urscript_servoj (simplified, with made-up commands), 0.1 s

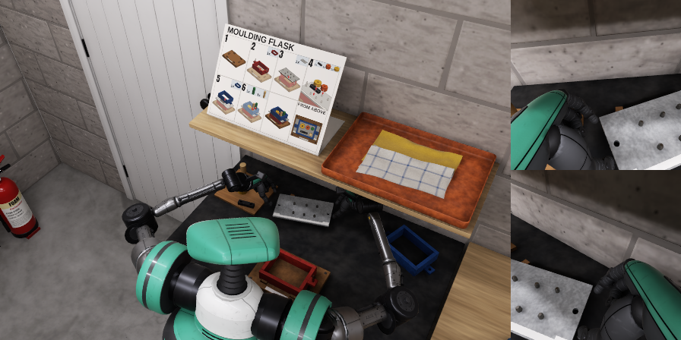R joints 76 40 -54 84 -106 57 -146, 671 -110 846, -8 49 -87, 99 15 -1, 32, tips 15 14 124, 15 79 125, 6 44 74, -10 40 66, -21 39 60. L joints 78 52 -63 103 58 -55 69, 637 129 847, 7 -50 -86, -99 -15 0, 32, tips 15 -14 125, 16 -79 125, 6 -44 74, -10 -40 66, -22 -39 60. Torso joints 144. Base. Camera -467 -375 2186, 63 32 -70, 42 -91 -4
right: servoj([1.3306, 0.7042, -0.9448, 1.4626, -1.8587, 0.9979, -2.5490])
right: rq_move(170)
right: set_thumb([0.015, 0.014, 0.124])
right: set_index([0.015, 0.079, 0.125])
right: set_middle([0.006, 0.044, 0.074])
right: set_ring([-0.010, 0.040, 0.066])
right: set_little([-0.021, 0.039, 0.060])
left: servoj([1.3646, 0.9150, -1.1053, 1.7922, 1.0062, -0.9554, 1.2038])
left: rq_move(170)
left: set_thumb([0.015, -0.014, 0.125])
left: set_index([0.016, -0.079, 0.125])
left: set_middle([0.006, -0.044, 0.074])
left: set_ring([-0.010, -0.040, 0.066])
left: set_little([-0.022, -0.039, 0.060])
set_torso([0.144])
set_base([0.000, 0.000, 0.0000])

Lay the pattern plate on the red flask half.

right: servoj([1.3307, 0.7041, -0.9445, 1.4618, -1.8581, 0.9979, -2.5499])
right: rq_move(171)
left: set_thumb([0.015, -0.014, 0.124])
left: set_index([0.015, -0.079, 0.126])
left: set_middle([0.006, -0.043, 0.074])
left: set_little([-0.021, -0.039, 0.059])
